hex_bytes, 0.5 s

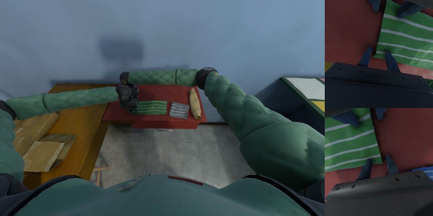R -227 659 584, 6 99 -8, -100 5 -4, 40. L -221 660 485, 5 100 8, 100 -5 4, 40. Base. Head 0 52. Camera 1435, 0 79 61, 100 0 0

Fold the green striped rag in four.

7FD800843800800800A3280480083A800800800A2D800800800800800
